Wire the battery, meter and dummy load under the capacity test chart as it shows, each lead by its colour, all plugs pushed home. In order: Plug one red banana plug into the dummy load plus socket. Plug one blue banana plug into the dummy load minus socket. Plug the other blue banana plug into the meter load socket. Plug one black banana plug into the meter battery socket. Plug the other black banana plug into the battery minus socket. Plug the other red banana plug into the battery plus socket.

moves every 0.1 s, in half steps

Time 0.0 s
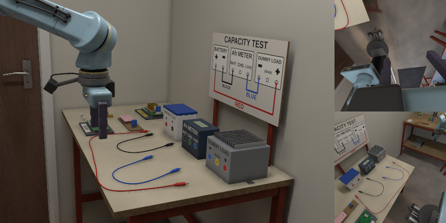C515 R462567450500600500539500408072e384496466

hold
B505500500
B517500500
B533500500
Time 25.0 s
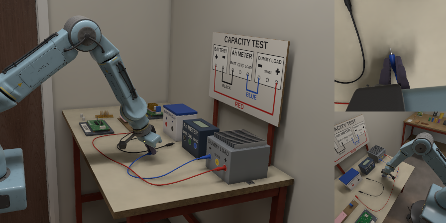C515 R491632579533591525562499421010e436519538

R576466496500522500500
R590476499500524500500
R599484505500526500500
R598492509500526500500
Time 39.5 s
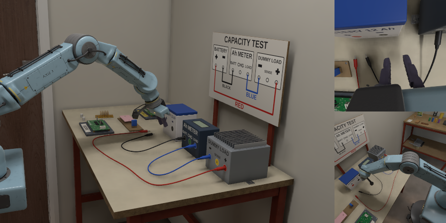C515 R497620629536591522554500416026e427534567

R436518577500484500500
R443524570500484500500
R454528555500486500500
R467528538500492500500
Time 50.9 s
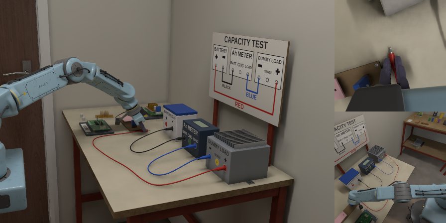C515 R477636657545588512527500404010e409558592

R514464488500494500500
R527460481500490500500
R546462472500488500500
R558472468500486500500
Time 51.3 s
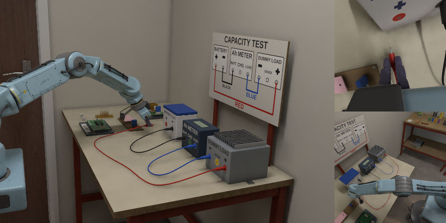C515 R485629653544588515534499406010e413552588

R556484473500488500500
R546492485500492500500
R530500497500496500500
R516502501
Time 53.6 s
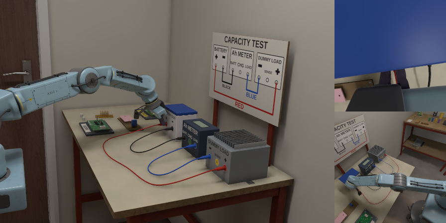C515 R499627652542589517539499408010e425565583

R517498505
R519498506
R502502501500500500500
R500500500501498496500
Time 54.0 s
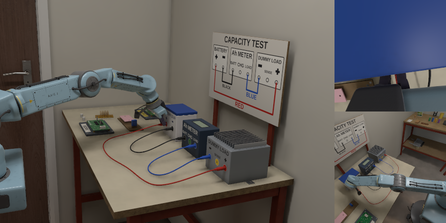C515 R499627653541590517539499408010e426567583

hold
hold
hold
hold
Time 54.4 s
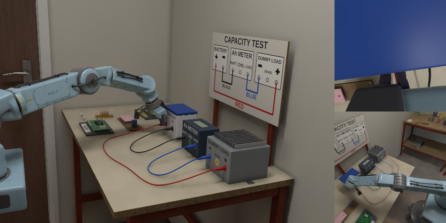C515 R499627653542589518539499408010e425565583

R501498498501500498500
R499498497
hold
hold
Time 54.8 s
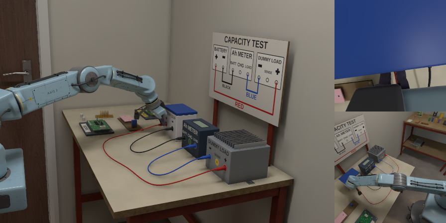C515 R499627652543588518540499408010e425564583

R500500500500500500500
hold
hold
hold
R500500500500500500516
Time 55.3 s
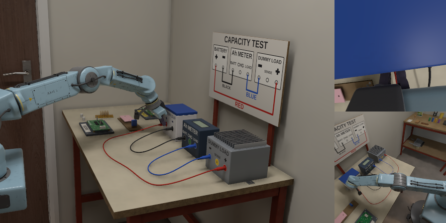C515 R499627652543588518540500408010e425564583

hold
hold
hold
hold
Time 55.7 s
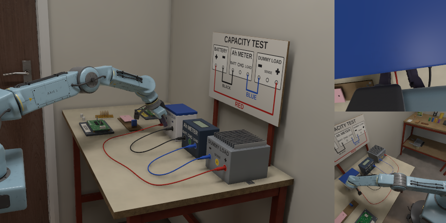C515 R499627653543588518540500408026e425564583

R496494499
R494484500
R490466497
R486450490500500500540
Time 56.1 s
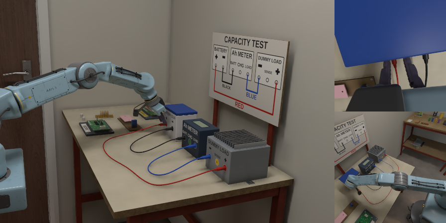C515 R498623652543588518540500408026e424560583

R477440474500500500540
R469436459500500500540
R463442444500500500535
R460452433
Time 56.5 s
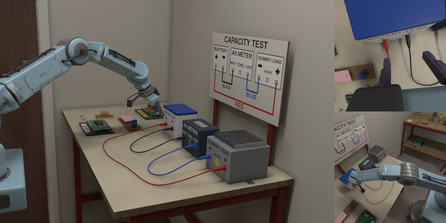C515 R492611644543588519540500408064e418538578

R456460426
R453466423
R450472418
R451478416
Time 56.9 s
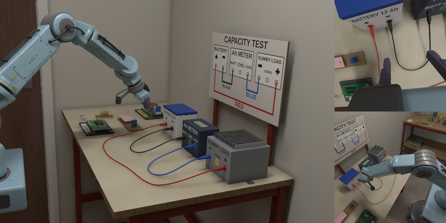C515 R481602624543588519540500408072e409517568

R455482423
R463488436
R474494454
R484496470
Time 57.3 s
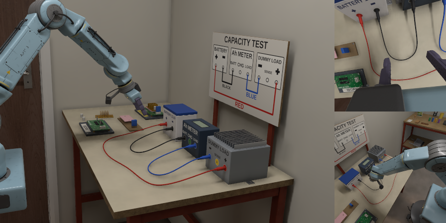C515 R474600612543588519540500408072e403506560

R492498485
hold
R500500500498500499500
hold
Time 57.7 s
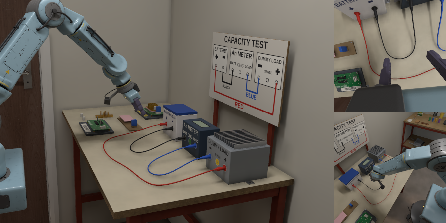C515 R473600611543588518540499408072e402505559

hold
hold
hold
hold
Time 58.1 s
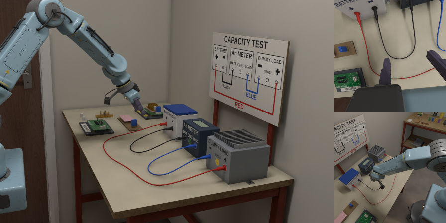C515 R473600611543588518540499408072e402505559

hold
hold
hold
hold
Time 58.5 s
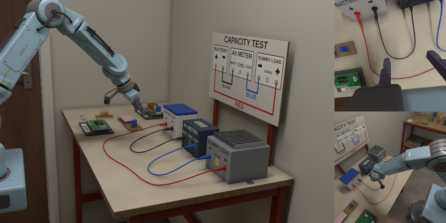C515 R473600611543588518540499408072e402505559

done
